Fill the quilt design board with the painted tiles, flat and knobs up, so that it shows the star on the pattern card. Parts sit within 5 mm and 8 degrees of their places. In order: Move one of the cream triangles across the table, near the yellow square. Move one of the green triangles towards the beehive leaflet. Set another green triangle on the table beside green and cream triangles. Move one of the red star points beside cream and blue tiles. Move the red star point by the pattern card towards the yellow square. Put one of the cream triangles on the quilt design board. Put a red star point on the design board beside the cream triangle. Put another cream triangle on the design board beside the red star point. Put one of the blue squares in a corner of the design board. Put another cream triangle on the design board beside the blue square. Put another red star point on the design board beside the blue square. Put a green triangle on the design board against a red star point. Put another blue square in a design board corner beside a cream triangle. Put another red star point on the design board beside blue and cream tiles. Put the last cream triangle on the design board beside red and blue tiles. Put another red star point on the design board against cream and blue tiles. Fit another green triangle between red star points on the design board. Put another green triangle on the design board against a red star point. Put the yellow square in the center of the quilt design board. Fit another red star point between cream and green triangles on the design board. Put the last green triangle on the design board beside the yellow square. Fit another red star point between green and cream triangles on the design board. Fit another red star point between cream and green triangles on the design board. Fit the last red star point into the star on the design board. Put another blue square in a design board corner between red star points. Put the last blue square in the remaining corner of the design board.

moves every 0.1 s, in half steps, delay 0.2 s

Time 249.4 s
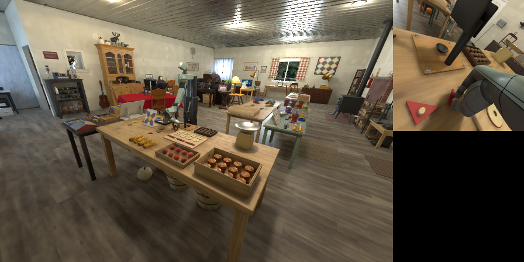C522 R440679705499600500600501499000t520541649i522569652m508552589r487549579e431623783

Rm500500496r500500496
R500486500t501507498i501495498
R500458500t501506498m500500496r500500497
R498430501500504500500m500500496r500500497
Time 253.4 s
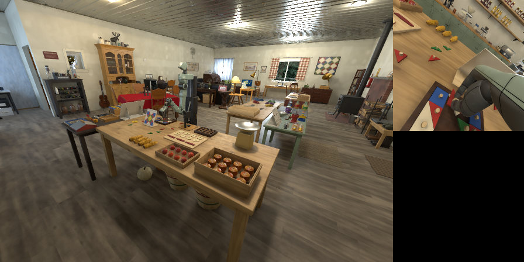C522 R385663775499600499434499425000t520541649i522568651m508553580r487550571e446660853

R499516498
R502504499
hold
hold
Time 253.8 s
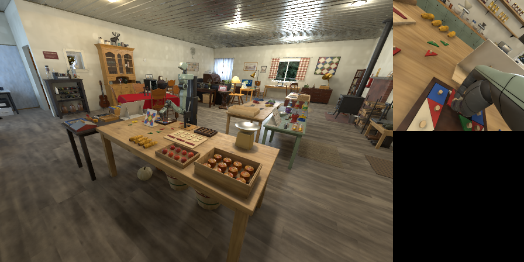C522 R384668776499600500432499426000t520541649i522568651m508553580r487550571e448660856

R498512496500490500500t500505498i501494498
R498526495500484500500
R498526496500488500500
R499516498
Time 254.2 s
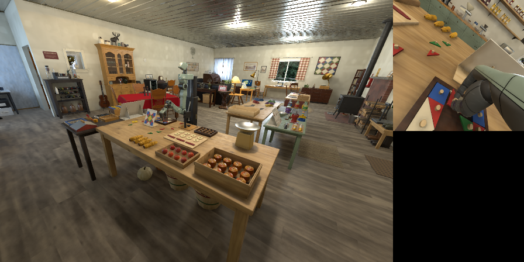C522 R384671775499600500437499422000t520541649i522567651m508553580r487550571e448660856

R500510500
R500508500
R500506500
R501504497
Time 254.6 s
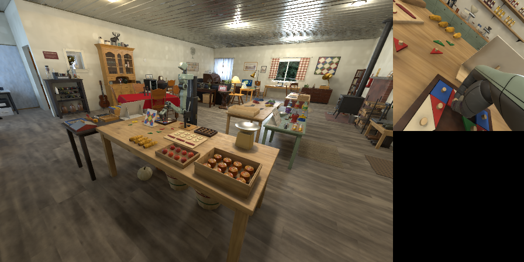C522 R384674775499600500439499421000t520541649i522567651m508553580r487550571e449660857

hold
R500502500
hold
hold
